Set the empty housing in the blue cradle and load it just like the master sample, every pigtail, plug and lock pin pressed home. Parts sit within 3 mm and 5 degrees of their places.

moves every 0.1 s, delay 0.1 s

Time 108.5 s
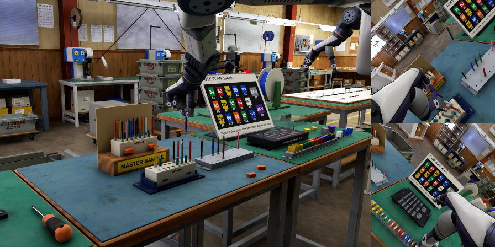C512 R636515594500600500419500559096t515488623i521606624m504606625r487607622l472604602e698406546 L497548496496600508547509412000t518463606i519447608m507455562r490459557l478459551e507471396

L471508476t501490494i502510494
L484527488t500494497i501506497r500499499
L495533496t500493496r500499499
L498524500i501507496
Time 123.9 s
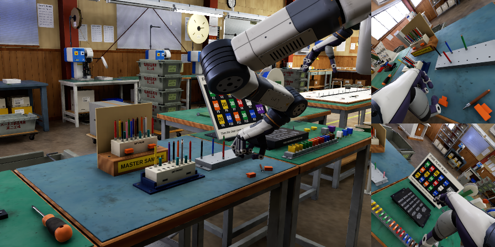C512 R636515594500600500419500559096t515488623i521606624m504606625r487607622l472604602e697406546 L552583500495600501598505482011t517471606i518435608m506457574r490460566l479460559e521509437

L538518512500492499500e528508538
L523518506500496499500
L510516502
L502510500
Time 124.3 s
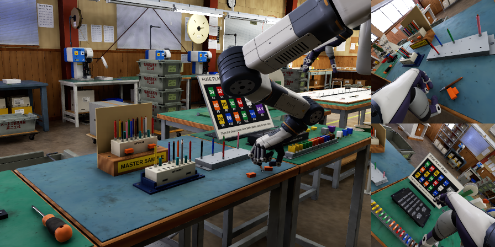C512 R636515594500600500419500559096t515488623i521606624m504606625r487607622l472604602e697406545 L565591504496600500600504492011t517471606i518435608m506457574r490460566l479460559e533513454

hold
hold
hold
hold
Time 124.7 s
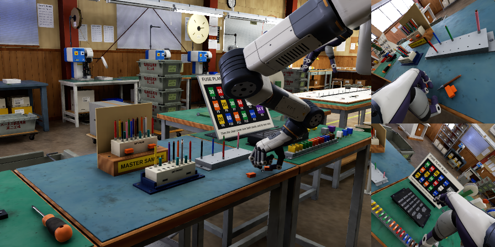C512 R636515594500600500419500559096t515488623i521606624m504606625r487607622l472604602e698406545 L565592504497600500600503491011t517471606i518435608m506457574r490460566l479460559e533513454

hold
L499500509
L499500520
L500499532500501500500
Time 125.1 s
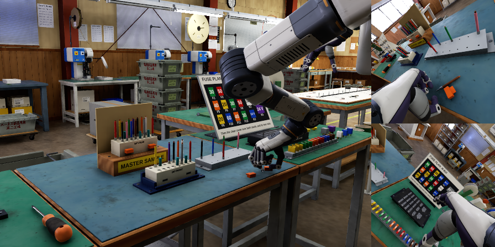C512 R635515594500600500419500559096t515488623i521606624m504606625r487607622l472604602e698406545 L564592507497600500600503491011t517471606i518435608m506457574r490460566l479460559e534513455

L500499538e515503515
L500503535500501500500e517510510
L500508527500501500500e518515504
L500511516e514515499
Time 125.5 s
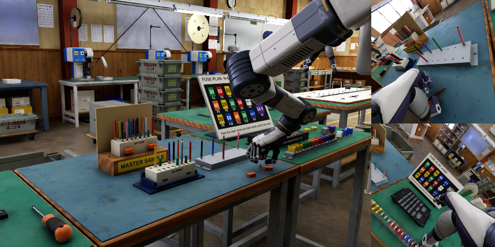C512 R636515594500600500419500559096t515488623i521606624m504606625r487607622l472604602e698406545 L565593520497600500599503490011t517471606i518435608m506457574r490460566l479460559e540516460

L500512507e510513496
L500509501e505508496
hold
hold
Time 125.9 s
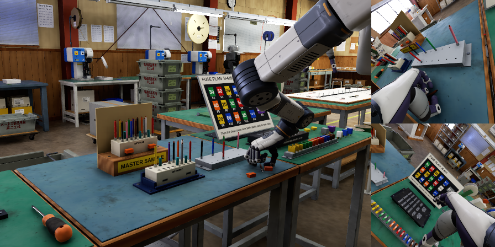C512 R636515594500600500419500559096t515488623i521606624m504606625r487607622l472604602e698406545 L564596522497600500599503490010t517471606i518435608m506457574r490460566l479460559e543519459

hold
Lt500496500i500505500
hold
Li500505500
Lt500498500i500505500
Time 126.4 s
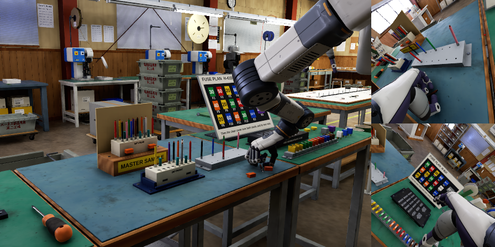C512 R636515594500600500419500559096t515488623i521606624m504606625r487607622l472604602e698406546 L564596522497600500599503490005t517468606i518439608m506457574r490460566l479460559e543519459

L500501500t500498500i500505500
Lt500498500i500505500
Lt500497500i500505500
Lt500497500i500505500
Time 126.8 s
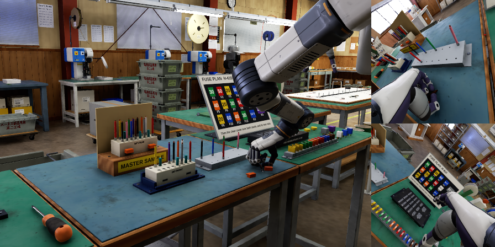C512 R636515594500600500419500559096t515488623i521606624m504606625r487607622l472604602e698406546 L564596522496600500599504490000t517465606i519445608m506457574r490460566l479460559e543519459

Lt500497500
L500502500t500502500i500500501
Lt500499499i500501499r500500499
L500501500t501498498i501503498m500500497r500500497l500500498
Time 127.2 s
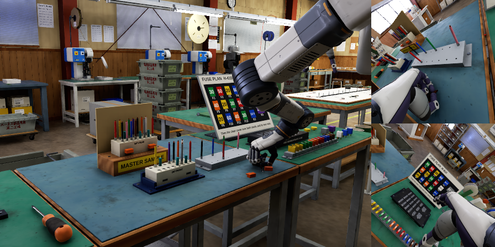C512 R636515594500600500419500559096t515488623i521606624m504606625r487607622l472604602e698406546 L564596522496600501599504490000t517464606i519447608m506457574r490460566l479460559e543519459

hold
Lt501497499m500500497r500500497l501500497
Lt500496499i500504499m500500497r500500497
Lm500500497l501499498
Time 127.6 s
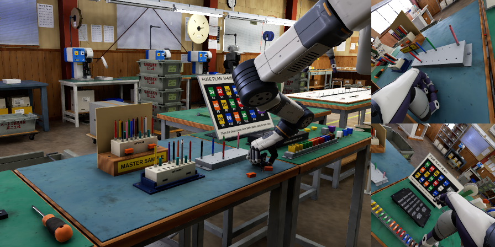C512 R636515594500600500419500559096t515488623i521606624m504606625r487607622l472604602e698406546 L564596522497600500599504490000t518464605i519447607m506457570r490460562l479460556e543519459

Lm500500497r500500497l500500498
Li501504498m500500497l500500498
L500499500m500500497r500499497l500500498
L500497500e500503497
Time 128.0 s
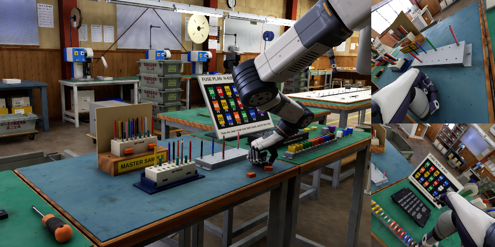C512 R636515594500600500419500559096t515488623i521606624m504606625r487607622l472604602e698406546 L564596522497600500599503490000t517464606i519448608m506457566r490460559l479460554e543519459

L500494500t501495498i501505497m500500497r500499498l500499498e500504495
L501492499e500505494
L501491500e499503495
L500491500m500499499r500499499l500499499e499504495
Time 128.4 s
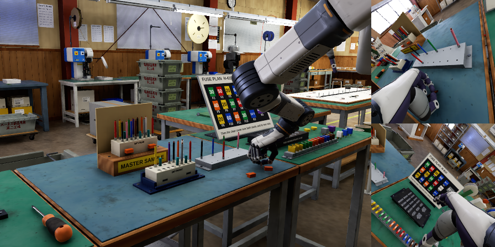C512 R636515594500600500419500559096t515488623i521606624m504606625r487607622l472604602e698406546 L565594522497600500599503490000t518463606i520448608m506457564r490459558l478459552e543520457

L499493500e499503496
hold
L500499500m500499500r499499499
hold
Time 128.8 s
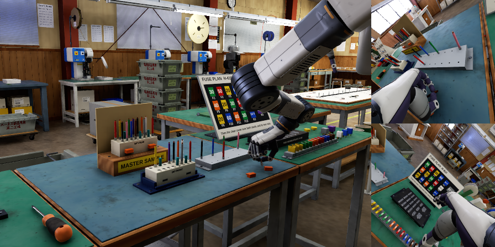C512 R636515594500600500419500559096t515488623i521606624m504606625r487607622l472604602e698406545 L564591522497600500599503490000t518463606i520448608m506455563r490458556l478458551e542521456

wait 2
L500491501
L500484503500501500500t500497499i500504497
L502483510502505499500m500500501r500500501
L505488518504509498500l501501501e499498501
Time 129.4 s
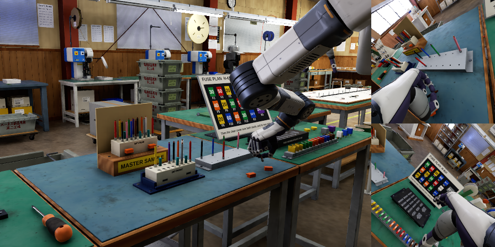C512 R636515594500600500419500559096t515488623i521606624m504606625r487607622l472604602e698406545 L565587523497600501599503487000t517463606i519448608m506455563r489458556l478458551e541519457

L508493528506513497500i501504498m500501502e503503500
L509495534507516497500r500500501e504501503
L509496538508518497500e501495507
L509496539508518496500t501497499m500500501l500500501e500492508
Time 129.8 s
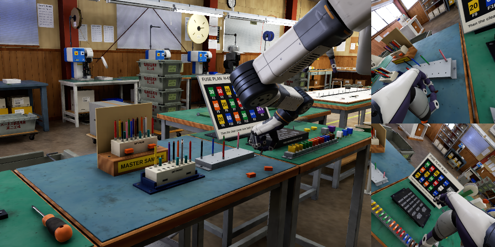C512 R636515594500600500419500559096t515488623i521606624m504606625r487607622l472604602e698406545 L568585534501600508596501471000t517463606i519448608m506456565r490458558l479459552e542519457

L509496539508518496500r500500501
L509496538508518496500
L509496538508518496500
L509497538508518496500
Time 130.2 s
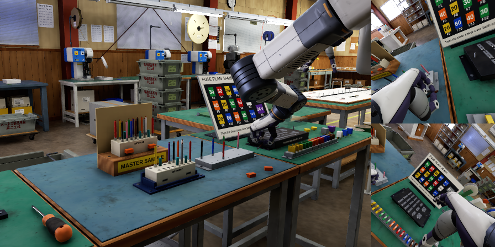C512 R636515594500600500419500559096t515488623i521606624m504606625r487607622l472604602e697406546 L572583551511598518584501446000t518463606i519448608m506456565r490458559l478459553e542515462

L508499535508517496500
L506504530508516497500
L504518520505511498500
L502529511e514504508
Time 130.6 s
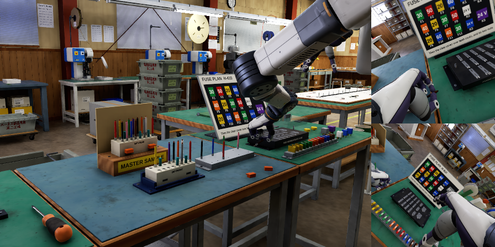C512 R636515594500600500419500559096t515488623i521606624m504606625r487607622l472604602e697406546 L575584563518595524572503431000t518463606i519448608m506456565r490458559l478459553e544514465

L502530504e513503508
L500522502e509501506
L498512498e502500502
L497505496e498499499
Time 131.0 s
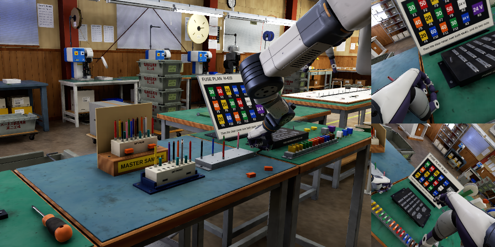C512 R636515594500600500419500559096t515488623i521606624m504606625r487607622l472604602e698406545 L575594564519595524571503430000t518463606i519448608m506456565r490458559l478459553e549515468

L496500496
L496499496
L496498497499500501500
L497497498498500502500e499501498
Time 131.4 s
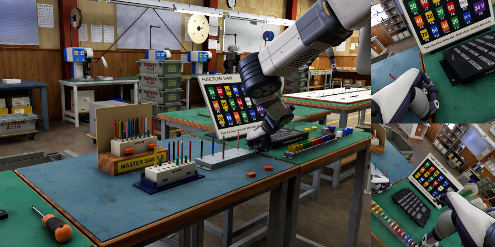C512 R636515594500600500419500559096t515488623i521606624m504606625r487607622l472604602e698406545 L574594563519595524571503430000t518463606i519448608m506456565r490458559l478459553e547515467

L497495498497499503500e500502498
L498494498497499503500e501502499
L498493498496500504500e501500500
L498492498496500504500e501500501
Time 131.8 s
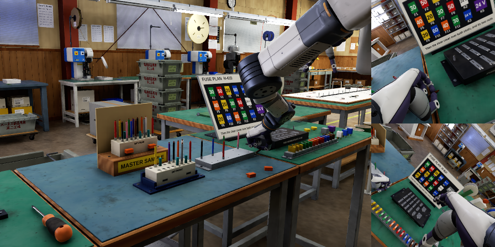C512 R636515594500600500419500559096t515488623i521606624m504606625r487607622l472604602e698406546 L573592562515597520571503430000t519464606i519448608m506456565r490458559l478459553e547515467

L498493498496500504500e501501500
L498493498496500504500e501501500
L498493498496500504500e502501500
L497493498497500503500e501501500
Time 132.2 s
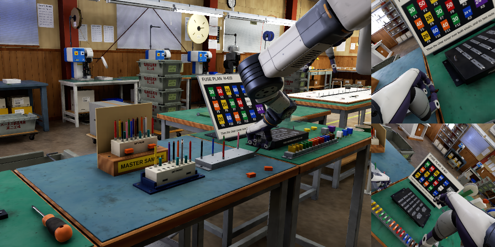C512 R636515594500600500419500559096t515488623i521606624m504606625r487607622l472604602e698406545 L572589561509599514571503430000t519464607i519448608m506456565r490458559l478459553e548515467

L497493498497500503500e501501500
L497494497496500504500e502501500
L497494497496500504500e502500502
L497494497496500504500
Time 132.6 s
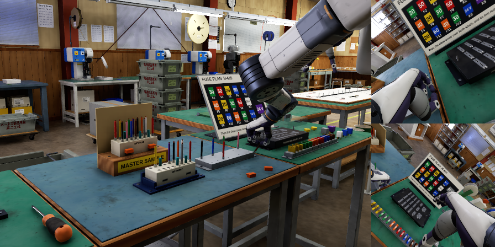C512 R636515594500600500419500559096t515488623i521606624m504606625r487607622l472604602e698406546 L571586560505599509571503430000t519464607i519448608m506456565r490458559l478459553e548515467

L496494497496500504500
L497494496496500504500t499497499i500503498m500500501
L496495496496500504500m500500502r500500501l501501501
L496495496496499504500t499498499
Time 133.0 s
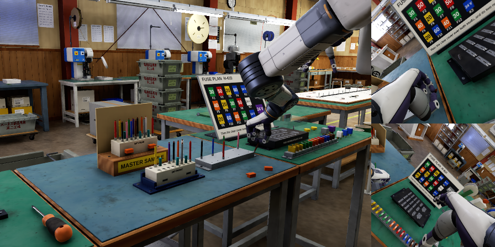C512 R636515594500600500419500559096t515488623i521606624m504606625r487607622l472604602e698406546 L569584558499600504571503430000t518464607i519448608m506456566r490458559l478459553e548514468

L496496496496500504500
L496496496496500503500t500498499m500500501r500500501l500500501
L495496496496500503500
L495496496496499504500
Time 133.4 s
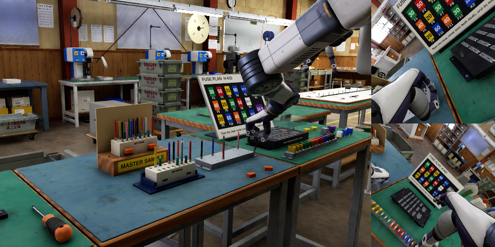C512 R636515594500600500419500559096t515488623i521606624m504606625r487607622l472604602e698406546 L567582557495600499571503430000t517464607i519449607m506456567r490458560l478460555e548512469

L495497496496500504500e501500501
L495497495496500504500e501503499
L495498495497500504500e502505498
L496498495497500504500e502504498
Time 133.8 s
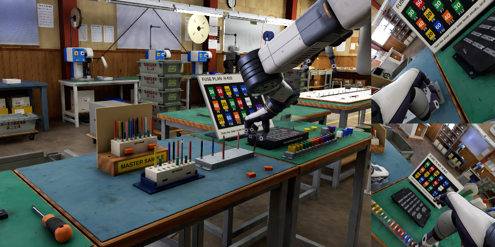C512 R636515594500600500419500559096t515488623i521606624m504606625r487607622l472604602e698406545 L565581555489599494571503430000t517464607i519449607m506456568r490458560l478460555e548512469

L497499497e502503499
Lt500498499i500501500
hold
Lt500498499
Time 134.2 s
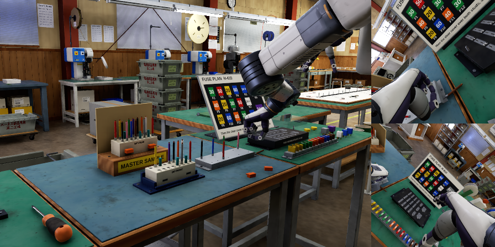C512 R636515594500600500419500559096t515488623i521606624m504606625r487607622l472604602e698406546 L564581554487599492571504430000t517462606i519450607m506456568r490458560l478460555e548513469

Lt500497499i500502499
hold
L503505503502500499500t500499499i500500499m500500501
L507512507505499497500t500504502i499493501m500500502r500501503l500500502
L511517510507499495500t500508501i498487501m500499504r500501505
